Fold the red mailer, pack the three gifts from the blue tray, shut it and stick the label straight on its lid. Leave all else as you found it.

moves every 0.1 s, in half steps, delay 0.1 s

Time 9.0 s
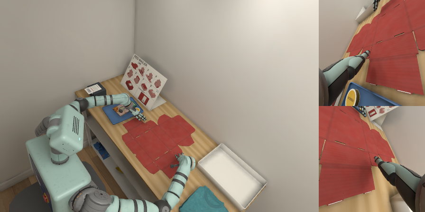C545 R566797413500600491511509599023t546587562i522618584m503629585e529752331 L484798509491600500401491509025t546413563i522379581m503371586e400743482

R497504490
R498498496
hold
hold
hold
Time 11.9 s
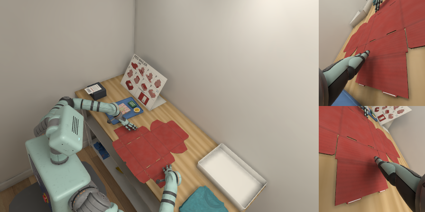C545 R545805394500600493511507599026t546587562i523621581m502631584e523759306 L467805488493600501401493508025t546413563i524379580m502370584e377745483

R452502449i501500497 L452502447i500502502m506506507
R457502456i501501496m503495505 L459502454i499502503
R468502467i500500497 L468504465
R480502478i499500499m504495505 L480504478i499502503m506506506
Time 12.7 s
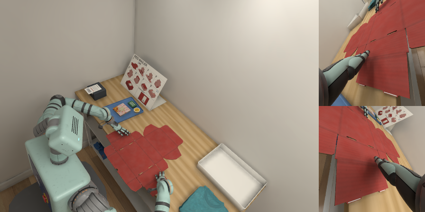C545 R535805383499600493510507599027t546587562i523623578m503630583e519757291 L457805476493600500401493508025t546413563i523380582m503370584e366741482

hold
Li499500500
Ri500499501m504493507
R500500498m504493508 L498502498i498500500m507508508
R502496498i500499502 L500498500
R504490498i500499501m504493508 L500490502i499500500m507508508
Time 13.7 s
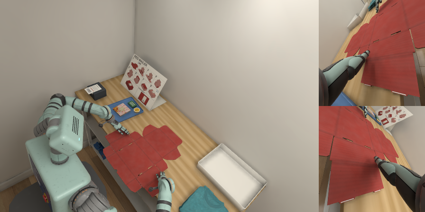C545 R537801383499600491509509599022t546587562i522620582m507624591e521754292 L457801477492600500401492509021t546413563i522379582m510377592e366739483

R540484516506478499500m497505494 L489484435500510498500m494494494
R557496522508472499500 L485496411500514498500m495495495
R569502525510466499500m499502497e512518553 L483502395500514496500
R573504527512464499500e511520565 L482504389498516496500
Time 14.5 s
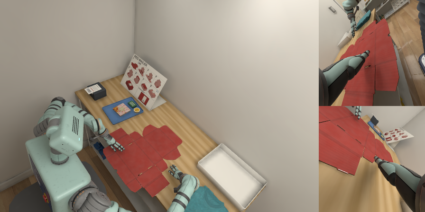C545 R561800393500600505467496594025t546587562i522621581m504628586e527756313 L452799440496600501404496528024t546413563i523379582m504371586e367747481

R530526519508474497500 L486510421498512498500
R513520511506482497500 L491514449498508498500
R504510504 L495518472
R500502500500498498500 L497522488500502500500
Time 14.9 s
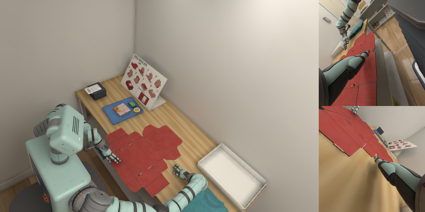C545 R569805398498599512449489585025t546587562i522621581m504628586e528755329 L449802423498600501407498537024t546413563i523379582m504371586e371757477

R498498500 L498522498
R496498502 L500522500
R489498511502498500500 L500520500
R479500526504496502500 L500516500
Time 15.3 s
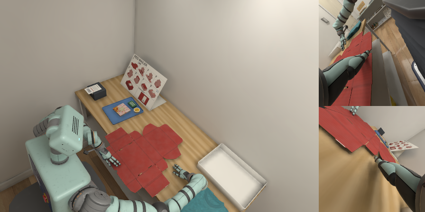C545 R569806398499599512448490585025t546587562i522621581m504628586e528754331 L449807421499600500407498538025t546413563i523379582m504371585e370760475

R468504543504494504500 L500512502
R458506559506494503500 L498506500
R453504567509492505500
R451504569509492505500
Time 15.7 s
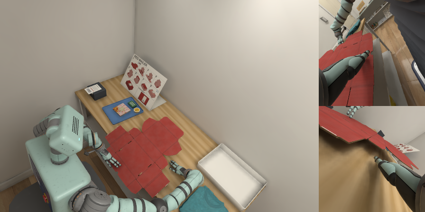C545 R562807408496599515444485582025t546587562i522621581m504628586e526756336 L449810421499600500407499538025t546413563i523379582m504370585e369761474

R452506565509492505500 Lm500502502
R458506559509492505500
R467502546506494503500 L500494500
R479500526 L500492500
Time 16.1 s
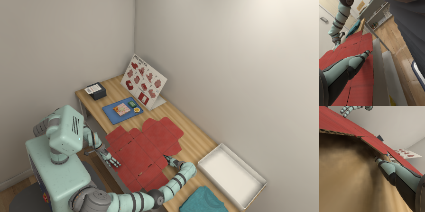C545 R553809422491597521440478577025t546587562i522621581m504628586e522757348 L449810421499600500407499538025t546413563i523379582m504370585e369761474

R489498511502498500500 L500490500m500502503
R494496503 L500488500
L500484500m499501501
L500480500m500500499
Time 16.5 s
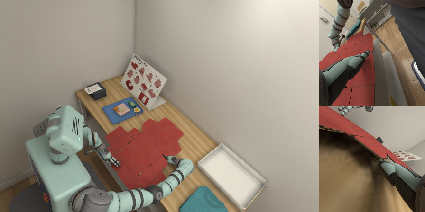C545 R550810427490597522439476575025t546587562i522621581m504628586e520756351 L449808422498600500407498538024t546413563i523379582m504372587e370760475

L506474503498498500500m500499498
L517468510496492498500
L532468521491486495500
L548472533487478493500
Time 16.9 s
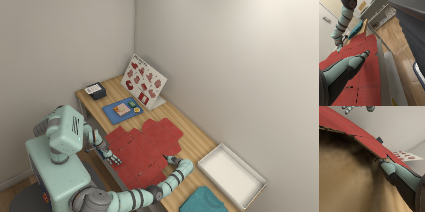C545 R550810427490597522439476575025t546587562i522621581m504628586e520756351 L451803423499600499406499535024t546413563i523379582m504372586e372758477

L562480538483472492500
L574488533483470490500
L571502525485472490500
L560516514487478491500
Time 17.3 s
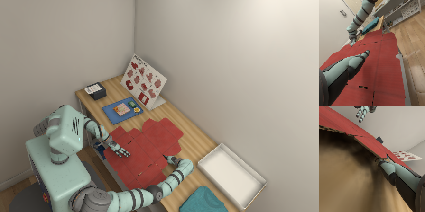C545 R550810427490597522439476575025t546587562i522621581m504628586e520756351 L465799430506599488402508516024t546413563i523379582m504372585e376758477

L541524508491486495500
L520528502498492496500
L506530499m500501501
L500528498m499501501
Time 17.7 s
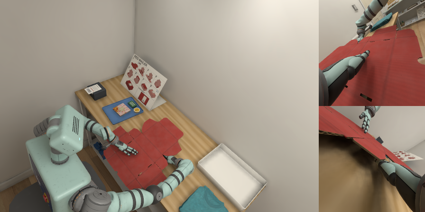C545 R550810427490597522439476576025t546587562i522621581m504628586e520756351 L475804433511598482401512504025t546413563i523379582m504371585e379765473

L498526498m499501502
L498524498m498501502
L498520498
L500514498m497505507
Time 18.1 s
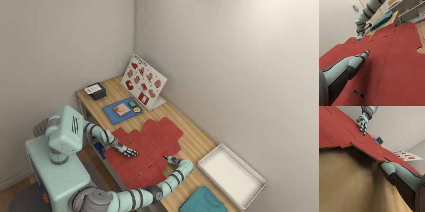C545 R550810426490597522439476575025t546587562i522621581m504628586e520756351 L475808433514597482401515503028t546413563i523379581m505366578e378768471

L500510498i499502502
Lm497507510
Lm497508511
Li499503503m496510513
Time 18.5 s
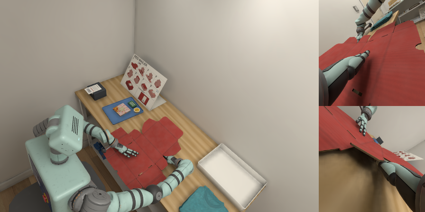C545 R550810426490597522439476575025t546587562i522621581m504628586e520756351 L475809433515597482401516503029t546413563i523378579m505365577e377768470

Li499503503m496512515
Li499503503m496513515
Lm497513515
Lm497514514
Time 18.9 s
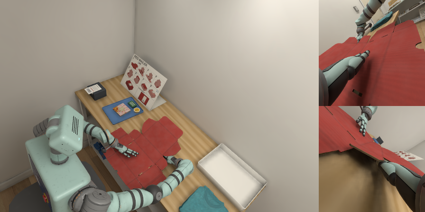C545 R550810426490597522439476575024t546587562i522620581m504628586e520756351 L475809433516597482401516503027t546413563i522379581m504367580e377768470

Lm497514514
Li500501502m497514514
hold
Li500501502
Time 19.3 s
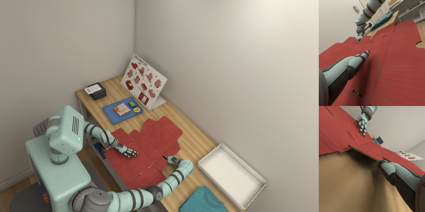C545 R550810426490597522439476575024t546587562i522620581m504628586e520757351 L475809433515597482401516503026t546413563i522380581m504368582e378768470

R496492498500500502500 Lm497514514
R488490499501500506500 Lm498515514
R480488498499502510500 Lm498515515
R466484498498502518500 Li501502502
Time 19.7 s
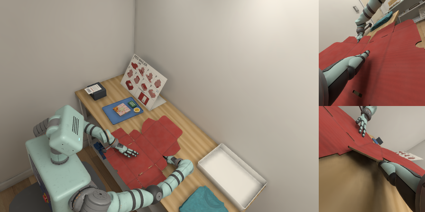C545 R549810426488597523439475575024t546587563i522620581m504628586e520757351 L475809433515597482401516503025t546413563i522380582m503369582e378768470

R453480495497502526500 Lm498515514
R448480487495504529500 Li500501501m498515514
R450478481493502525500 Lm498515515
R453474475489498513500t504500498 Li499500500m497516514
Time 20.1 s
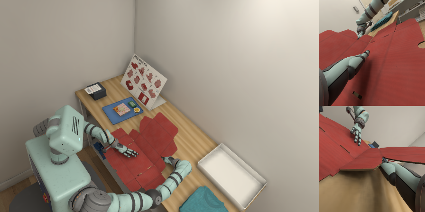C545 R540807425472594521446467578024t543588564i522621581m504628586e520761346 L475809433516597482401517503024t546413563i523381584m505370584e377768470

R459470470488496499500e510508445 L496510500499500510500i499500499m496516514
R460470466487498493500t507499497 Li500499498m495516514
R460472464485502491500t508498497 Li500498498
R462478466485504493500t509498498 Lm493516514
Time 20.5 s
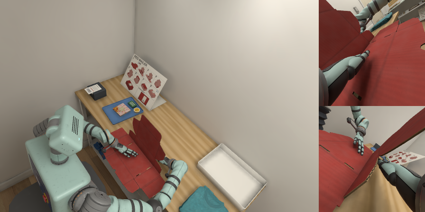C545 R531801419470595512447473580023t541589563i522621581m504628586e521764335 L475809433516597482401517504023t546413563i522381583m506371585e377768470

R466486467486506497500
R471490471486506499500t508497499 L498512500
R473494475488504501500t507497500 Lm492516514
R480494480492504501500
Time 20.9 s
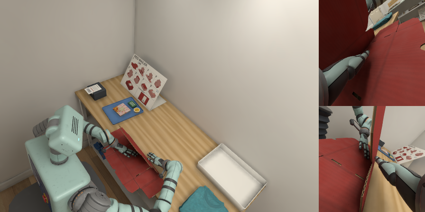C545 R524798411473596502450485585023t545589561i522621581m504628586e523763325 L475809433516597482402517504025t546413563i522379581m506371585e377768470

R487496487494502501500t506497501
Rt503498501 Lm492516514
R500500500 Lm492516514
R507500505504498500500t503498501
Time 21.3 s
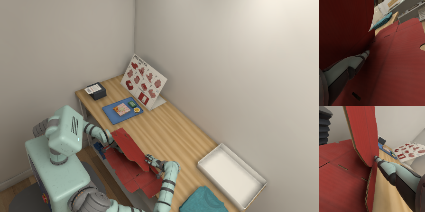C545 R521798408473596498452489587025t548587561i522621581m504628586e523762322 L475809432516597482402517504025t546413563i522379582m505371585e377768470

R514500515508496499500t502498502 Lm491516515
R525504526514492499500
R536508535518490500500t500499502
R540514540519492504500t498500501 Lm492516514
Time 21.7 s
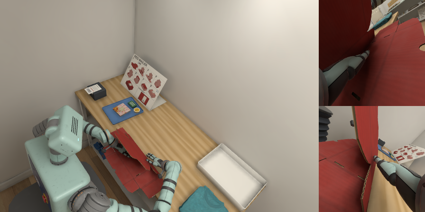C545 R524798411473596502449483585026t549586562i522621581m504628586e523763325 L475809432516597482402517504025t546413563i522379582m504371585e377768470

R540522540519494506500
R542532538517498506500t493500504
R542538534511504507500t491501506
R537540528506504499500 Lm492515514
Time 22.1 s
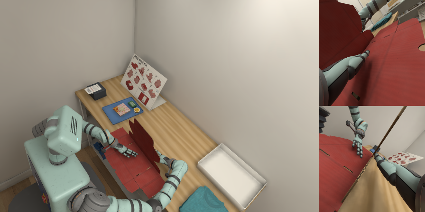C545 R533801420465593515448467579024t552588555i522621581m504628586e521762339 L475809432516597482402517504025t546413563i522379582m503370585e378768470

R531524527507504491500t495500505 Lm492515514
R524510518505502489500t500500501 Lm492516514
R515504509 Lm492517514
R506500503500500496500 Lm492516514
